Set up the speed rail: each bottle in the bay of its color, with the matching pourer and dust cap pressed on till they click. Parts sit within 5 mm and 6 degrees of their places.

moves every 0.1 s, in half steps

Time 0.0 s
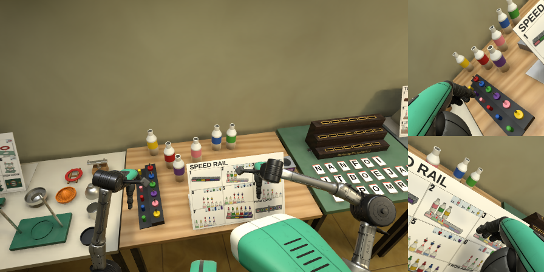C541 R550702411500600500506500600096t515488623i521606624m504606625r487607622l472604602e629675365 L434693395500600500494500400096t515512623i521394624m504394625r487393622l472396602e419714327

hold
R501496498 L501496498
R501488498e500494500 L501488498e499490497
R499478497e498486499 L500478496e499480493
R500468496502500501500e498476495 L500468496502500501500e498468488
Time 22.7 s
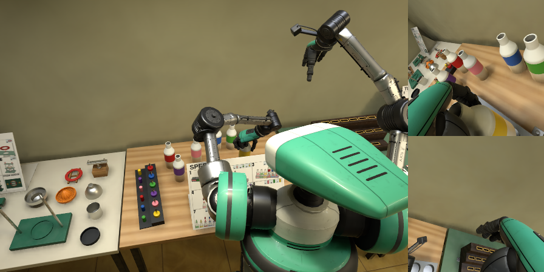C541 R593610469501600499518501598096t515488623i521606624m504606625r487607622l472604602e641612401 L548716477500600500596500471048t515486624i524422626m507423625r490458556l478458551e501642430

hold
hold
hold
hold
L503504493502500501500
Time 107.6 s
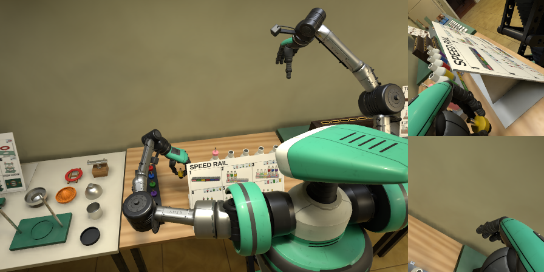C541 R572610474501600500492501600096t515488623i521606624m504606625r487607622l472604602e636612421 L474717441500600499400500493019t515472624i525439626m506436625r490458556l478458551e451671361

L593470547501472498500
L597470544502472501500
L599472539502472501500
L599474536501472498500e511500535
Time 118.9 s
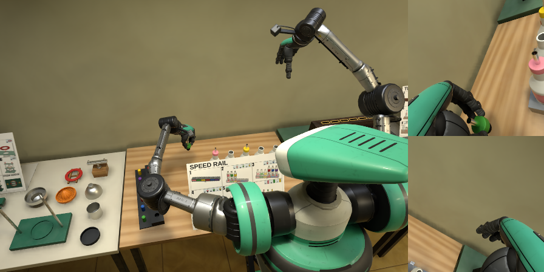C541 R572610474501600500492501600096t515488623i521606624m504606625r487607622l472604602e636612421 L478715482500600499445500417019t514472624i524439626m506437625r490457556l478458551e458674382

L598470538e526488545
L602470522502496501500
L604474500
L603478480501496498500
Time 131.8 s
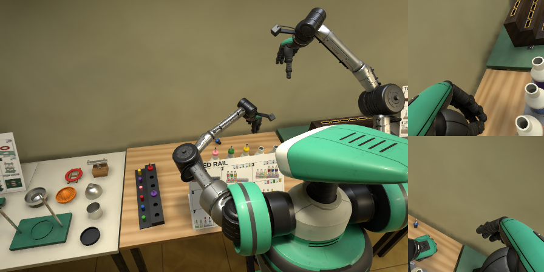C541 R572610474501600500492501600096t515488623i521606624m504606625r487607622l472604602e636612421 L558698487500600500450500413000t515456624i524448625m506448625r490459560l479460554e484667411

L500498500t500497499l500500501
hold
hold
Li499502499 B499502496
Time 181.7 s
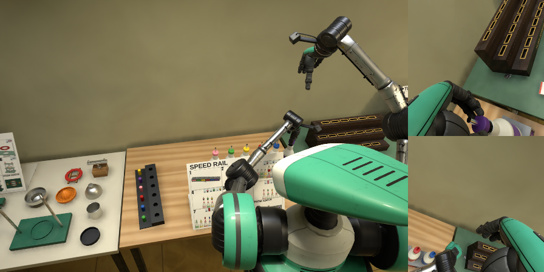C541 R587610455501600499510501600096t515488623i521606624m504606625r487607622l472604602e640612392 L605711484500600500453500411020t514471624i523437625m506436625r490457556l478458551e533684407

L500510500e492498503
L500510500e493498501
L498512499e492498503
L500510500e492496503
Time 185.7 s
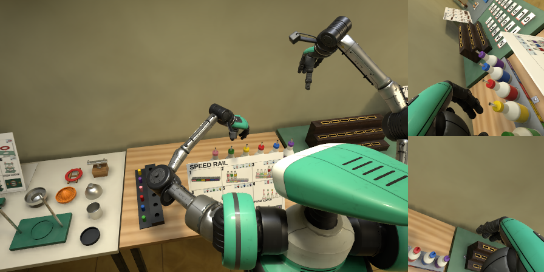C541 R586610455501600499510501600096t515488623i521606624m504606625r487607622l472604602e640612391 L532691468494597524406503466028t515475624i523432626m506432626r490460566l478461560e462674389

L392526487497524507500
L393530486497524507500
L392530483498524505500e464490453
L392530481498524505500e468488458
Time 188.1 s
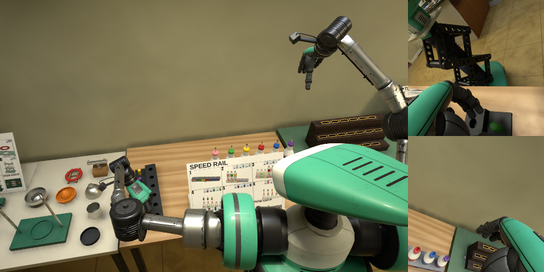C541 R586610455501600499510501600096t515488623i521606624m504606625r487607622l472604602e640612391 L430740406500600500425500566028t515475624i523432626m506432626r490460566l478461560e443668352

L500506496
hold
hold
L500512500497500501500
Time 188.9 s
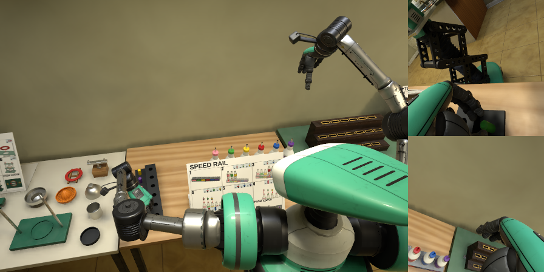C541 R586610455501600499510501600096t515488623i521606624m504606625r487607622l472604602e640612391 L430747405500600499426501567020t515471624i523436626m506436626r490460566l478461560e444671354

L500524500t500496500i500507499m500506499
L500512500t500496500i500506500m500505500
Lt500496500i500504500m500504500
Lt500501500i500503500m500499500
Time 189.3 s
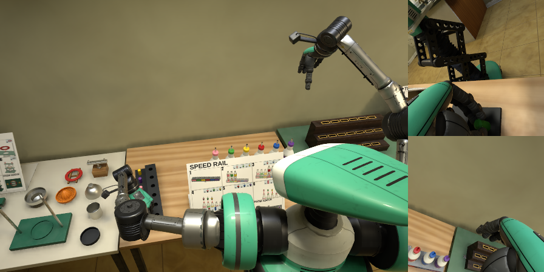C541 R586610455501600499510501600096t515488623i521606624m504606625r487607622l472604602e640612391 L430751405500600499426501567010t515468625i524444626m506442626r490460566l478461560e444673355

Lt501493498i499503498m500503498r500500499l501500499
Lt501485495i499506497m500506497r500500497l501500497
hold
Lm500506498r500500497l501500497
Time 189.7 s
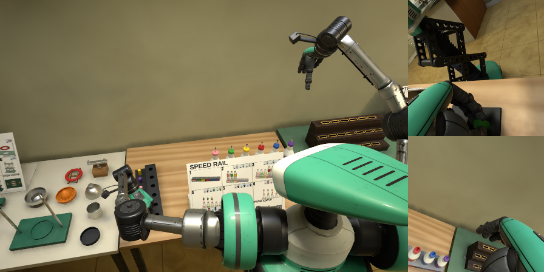C541 R586610455501600499510501600096t515488623i521606624m504606625r487607622l472604602e640612391 L430752405500600499426500567007t515466624i524445625m506442625r490460564l479461557e444673355

Lr500500497l501500497
L500496500m499507497
L500482500500496500500r500500497l500500498
L502464501500490500500r500500497l500500498
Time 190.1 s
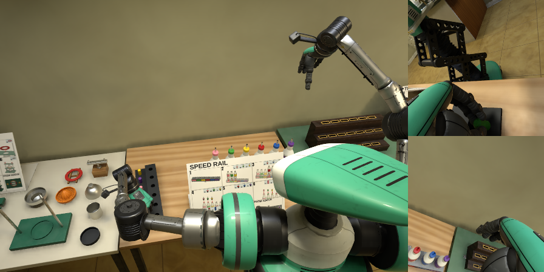C541 R586610455501600499510501600096t515488623i521606624m504606625r487607622l472604602e640612391 L430750405500600499425501566007t515466624i524445625m506442625r490460560l479461554e444672355

L509448515500482500500
L517440531500474500500
L529434552500468500500t501487496i498506498m500507497r500499498l500499499
L543434567500466500500e505496519
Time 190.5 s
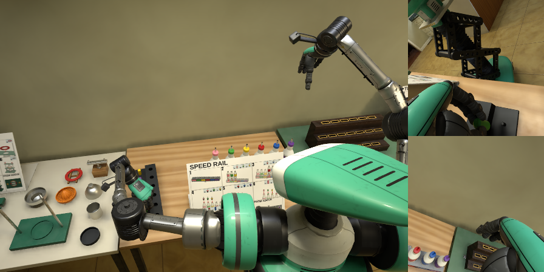C541 R586610455501600499510500600096t515488623i521606624m504606625r487607622l472604602e640612391 L434738411500600499414500552007t515465624i524445625m505442625r490460558l479461553e444670355

L553438573500464500500t501486496m500508497l500499499
L559440574500464500500t501484495i499508497m500509496r499499499l500499499
L566442568501464498500t501482494
L572442564503464499500m500510495r499498499l500499499
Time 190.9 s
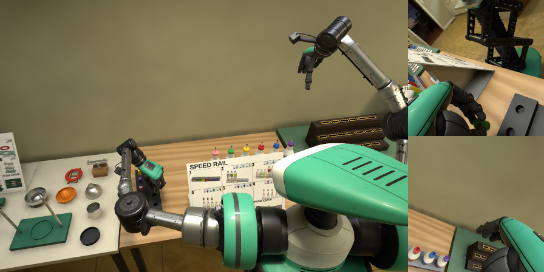C541 R586610455501600499510501600096t515488623i521606624m504606625r487607622l472604602e640612391 L446725427500600499404500528006t515465624i524446625m506442625r490459557l478459551e445670360

L576444560502464501500i498508497
L581448555500464500500
L585450550501464498500
L588450548501464498500
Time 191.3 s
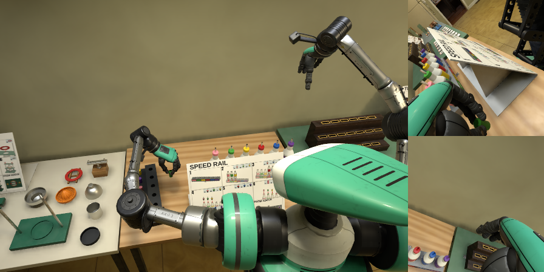C541 R586610455501600499510501600096t515488623i521606624m504606625r487607622l472604602e640612391 L460715439500600499400500505006t515465624i524446625m506442625r490457556l478459551e446670363

L593454543500464500500
L595456542500464500500
L597458538503464499500
L598460536503464499500e508494521
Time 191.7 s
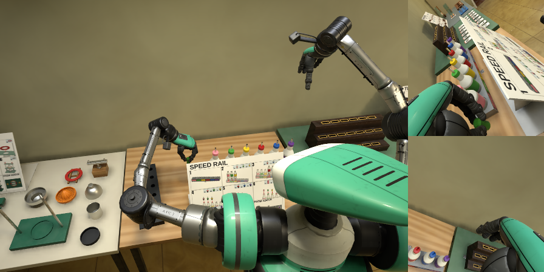C541 R586610455501600499510501600096t515488623i521606624m504606625r487607622l472604602e640612391 L482704450500600499403500475006t515465624i524446625m506442625r490457556l478459551e448671367

L598462536500464500500
L599464537500464500500
L600468535503464499500
L601472538503464499500
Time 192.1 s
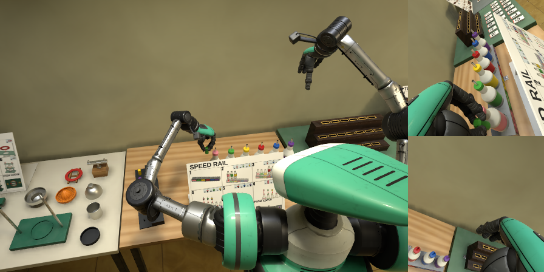C541 R586610455501600499510501600096t515488623i521606624m504606625r487607622l472604602e640612391 L500697457500600499411499454006t515465624i524446625m506442625r490457556l478459551e451671375

L602478541502464501500
L599484543502464501500
L590500544502464501500
L576516540500464500500
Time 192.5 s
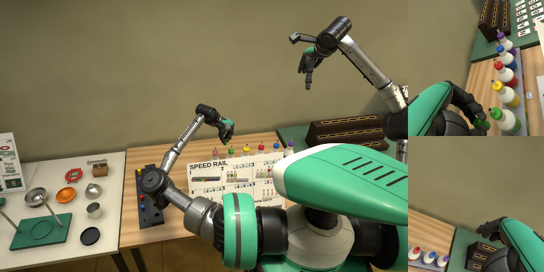C541 R587610455501600499510501600096t515488623i521606624m504606625r487607622l472604602e640612391 L523693468500600500429500430006t515465624i524446625m506442625r490457556l478459551e460672387

L550530526500470500500
L522534514502478501500
L507524505
hold
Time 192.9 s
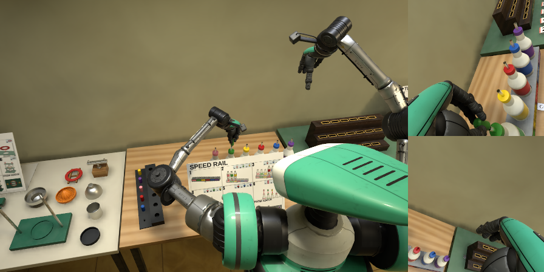C541 R586610455501600499510501600096t515488623i521606624m504606625r487607622l472604602e640612391 L530699472500600500441500419006t515465624i524446625m506442625r490457556l478459551e464674391

hold
hold
hold
L500500500499500506500e501490503
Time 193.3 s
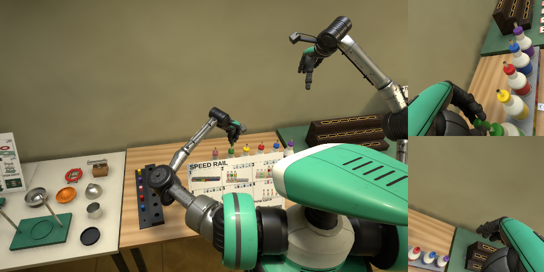C541 R586610455501600499510501600096t515488623i521606624m504606625r487607622l472604602e640612391 L530699472500600500441500419006t515465624i524446625m506442625r490457556l478459551e464674391

L501502498501500513500
L501504498
L501508498
L500512500
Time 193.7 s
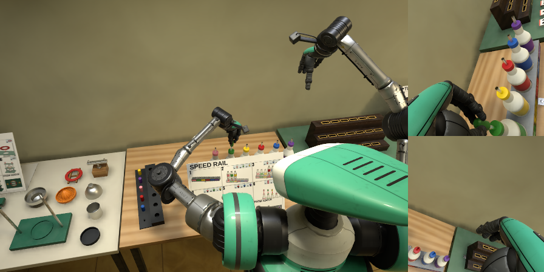C541 R587610455501600499510501600096t515488623i521606624m504606625r487607622l472604602e640612391 L530700472494600500441496419006t515465624i524446625m506442625r490457556l478459551e465673392

L500512500
L500510500
L500510500
L500510500
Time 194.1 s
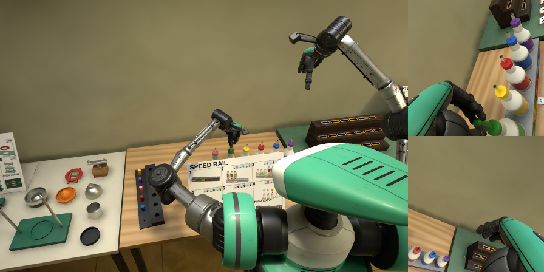C541 R586610455501600499510501600096t515488623i521606624m504606625r487607622l472604602e640612391 L530702472494600500441496419006t515465624i524446625m506442625r490457556l478459551e464674391

L500512500
L500512500
L499512497
L499510497
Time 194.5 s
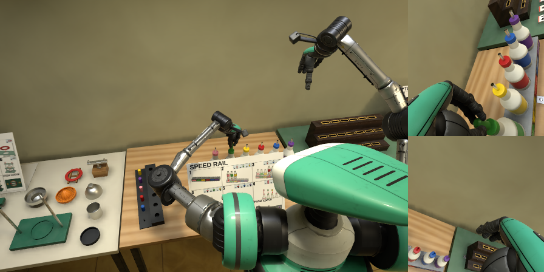C541 R586610455501600499510501600096t515488623i521606624m504606625r487607622l472604602e640612391 L530705472494600500441496419006t515465624i524446625m506442625r490457556l478459551e464674391

L500510500
L500510500
L500510500
L500510500
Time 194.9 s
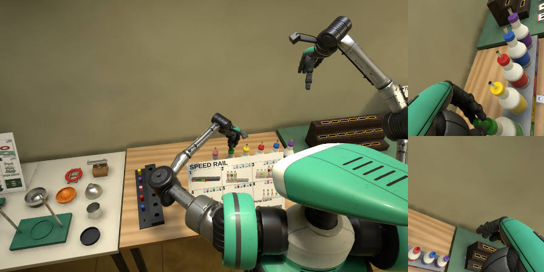C541 R586610455501600499510501600096t515488623i521606624m504606625r487607622l472604602e640612391 L530707472494600500441497419006t515465624i524446625m506443625r490457556l478459551e464675391

L500514500
L500516500
hold
hold
L499506502t500490496i498504498m500506497
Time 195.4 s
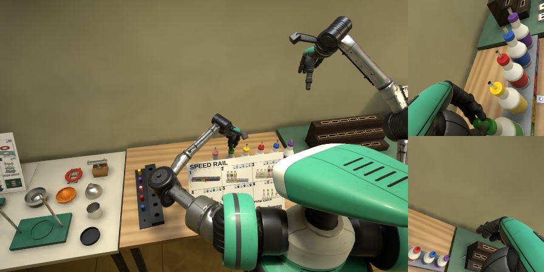C541 R587610455501600500510500600096t515488623i521606624m504606625r487607622l472604602e640612391 L530708472494600501441497419005t515465624i524446625m506443625r490457556l478459551e464676391

L500498500500500500500t500498500i500501500m500501500
L500498500t500501500i500499500m500499500
L498494499t500501500i501498500m500498500
L498486499500496500500t500501500i500498500m500498500
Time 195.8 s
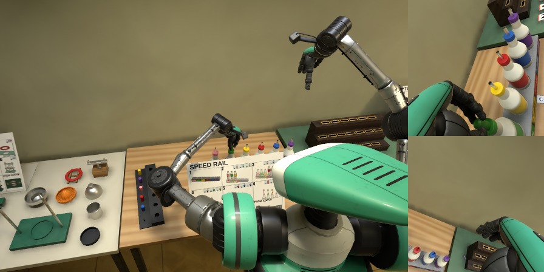C541 R586610455501600499510501600096t515488623i521606624m504606625r487607622l472604602e640612391 L530707472494600501441497419010t515467624i524445625m506441625r490457556l478459551e464675391

L498472499501490498500t500502500i500497500m500498500
L495456498501480498500t500507500i500490500m500493500r500501502l500501502
L482446496500470500500t500508500i500489500m500492500r500501504l500501503
L455458493502464501500t500505500r501503505l501503504
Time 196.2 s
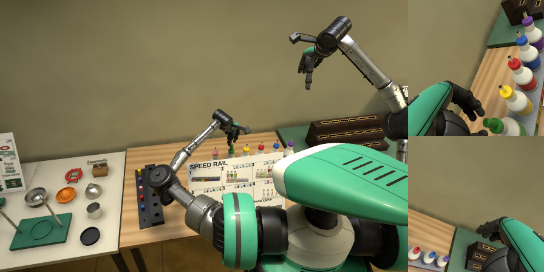C541 R586610455501600499510501600096t515488623i521606624m504606625r487607622l472604602e640612391 L528699472495600500453498412023t515473624i524436625m506435625r490458558l478459552e463673391

L428476490503462499500r500501506l501501505
L408498490501462498500r500500504
L398512493501462498500r500499503l500500503e458486451
L397524496500462500500i499500500r500500502
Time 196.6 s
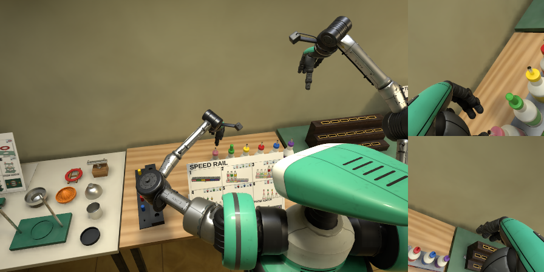C541 R586610455501600499510501600096t515488623i521606624m504606625r487607622l472604602e640612391 L511697469496600500480499402028t515475624i524432625m506432625r490459564l478461557e455670381

L400528500500462500500r500500502l500500502
L402534500498462499500
L401536502501460498500r500500501
L402538500501460498500
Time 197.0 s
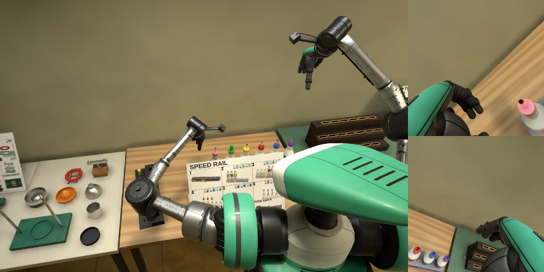C541 R587610455501600499510501600096t515488623i521606624m504606625r487607622l472604602e640612391 L489704469497600499508500400028t515475624i523432625m506432625r490459566l478461559e450670372

L402540499500462500500
L402542499502462501500
L403544497502462501500
L406544491500462500500
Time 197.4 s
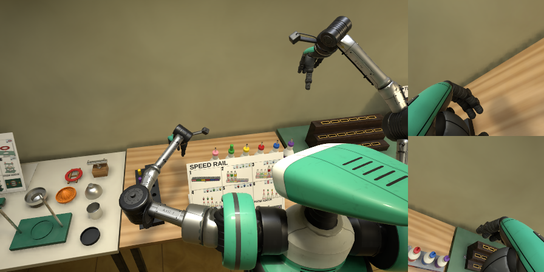C541 R586610455501600499510501600096t515488623i521606624m504606625r487607622l472604602e640612391 L468713468497600499536500407028t515475624i523432625m506432625r490459566l478461559e447669365

L405544489501460498500
L405546482501460498500
L409548478502462501500
L412548472502462501500
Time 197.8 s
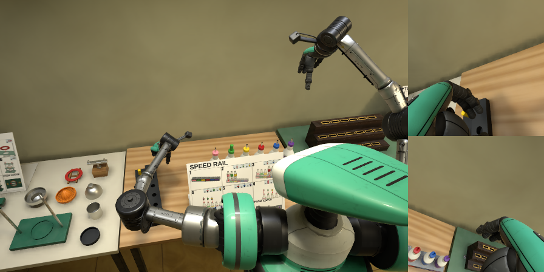C541 R586610455501600499510501600096t515488623i521606624m504606625r487607622l472604602e640612391 L451722465499600499558500419028t515475624i523432625m506432625r490459566l478461559e445669361

L412548466500460500500
L416546459501460498500
L421546452501462498500
L428544449500462500500
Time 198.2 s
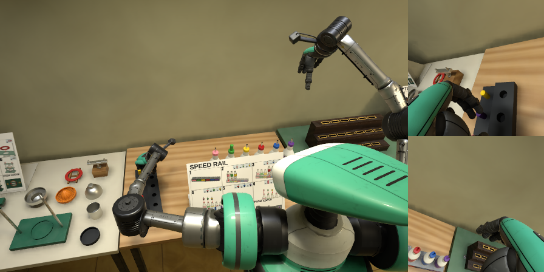C541 R586610455501600499510501600096t515488623i521606624m504606625r487607622l472604602e640612391 L430734455500600500581500441028t515475624i523432625m506432625r490459566l478461559e444668356

L438540451500462500500
L454528460500470500500
L471518472500478500500
L485508485500488500500
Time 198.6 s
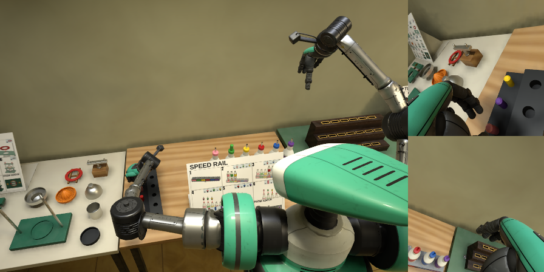C541 R586610455501600499510501600096t515488623i521606624m504606625r487607622l472604602e640612391 L420740446501600500592500461028t515475624i523432625m506432625r490459566l478461559e443667353

hold
hold
hold
hold
L504512502499500502500
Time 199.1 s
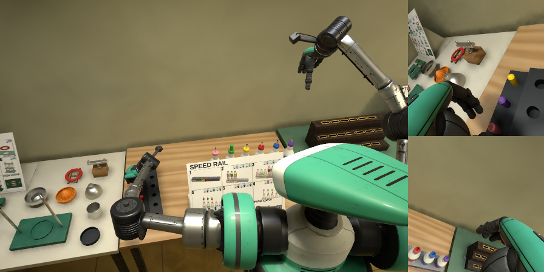C541 R586610455501600499510501600096t515488623i521606624m504606625r487607622l472604602e640612391 L420741445500600500593500463028t515475624i523432625m506432625r490459566l478461559e443667353

L503526503t500497500i500501500m500502500
L501540503t500495500i500503500m500505500
L499544502t500495500i500503500
L502538501t500495500i500504500m500505500
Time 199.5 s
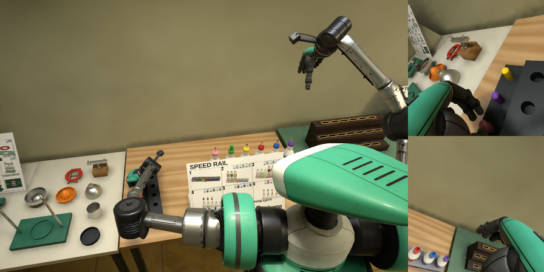C541 R586610455501600499510501600096t515488623i521606624m504606625r487607622l472604602e640612391 L420748446500600500593500463021t515471624i523434625m506436625r490459566l478461559e444671355

L501524498t500496500i500504500m500505500
L500512500t500496500m500505500
L500502500t500496500i500504500m500505500
Lt500496500i500504500m500505500
